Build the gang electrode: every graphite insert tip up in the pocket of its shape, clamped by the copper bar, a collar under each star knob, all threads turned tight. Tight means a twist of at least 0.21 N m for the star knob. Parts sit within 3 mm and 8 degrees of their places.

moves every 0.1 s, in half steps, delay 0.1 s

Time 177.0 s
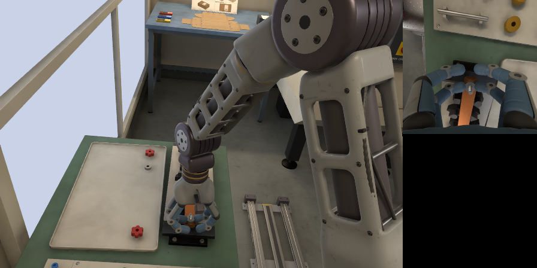C534 R509659382503599488402501482015t518484631i518515631m482516631r482484631e540521345

Rm500501496r500499496
Ri500505500m500502497r500498497
Rm500503499r500497499
Rm500503501r500496501
Rm500505503r500495503
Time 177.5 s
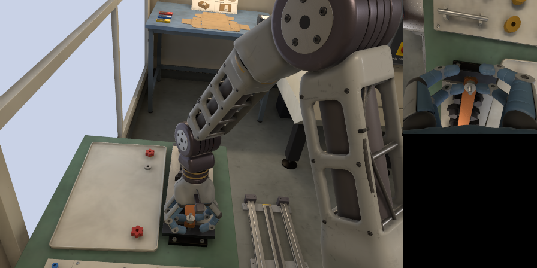C534 R509659382503599488402501482032t518476631i518524631m482519627r482481627e540521345

hold
Rm500504503r500497502
hold
Rr500499501
R500496500
R500484500
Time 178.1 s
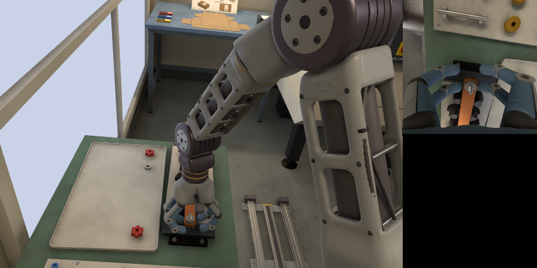C534 R509659382503599488402501482032t518476631i518524631m482524631r482476630e540521345

R498474506
R482470527500508500500
R467474554500518500500
R454484576498524499500
R446494590499528502500
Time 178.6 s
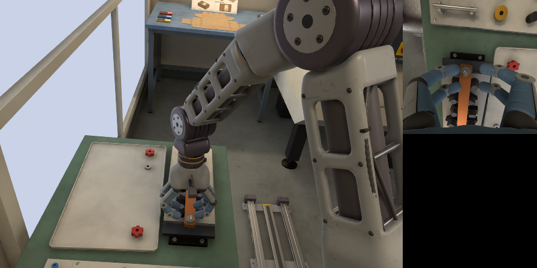C534 R505652390502599487401501490032t518476631i518524631m482524631r482476631e541521344

R440502599499530502500
R440502599499532502500
R439502601500532500500
R440500599502530501500
R440502599502530501500
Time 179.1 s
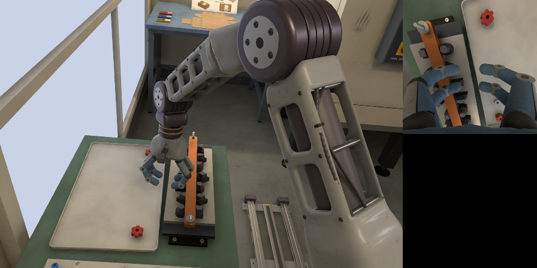C534 R489652415498599486402501518032t518476631i518524631m482524631r482476631e533532359

R440502599501532503500
R442504599499530502500
R443508596499528502500
R453528578502524501500
R466546557502518501500
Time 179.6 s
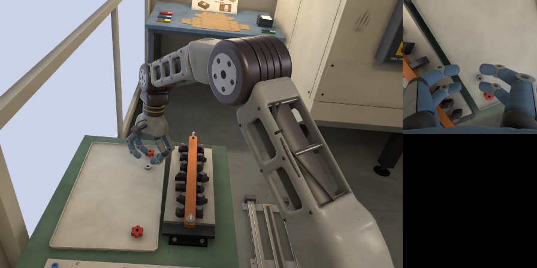C534 R473653440494599487410500543032t518476631i518524631m482524631r482476631e525551375

R481558531502510501500
R493558512
R499544502
R500530500
R500516500
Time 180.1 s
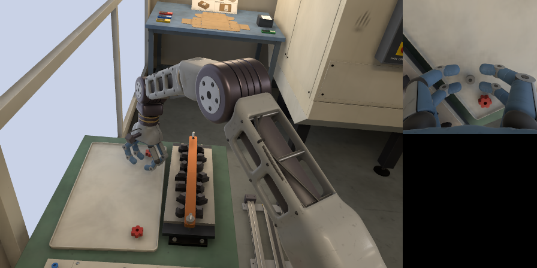C534 R470666446493599488413500549032t518476631i518524631m482524631r482476631e521564382

hold
R500502500
hold
hold
hold
R500504500500498500500
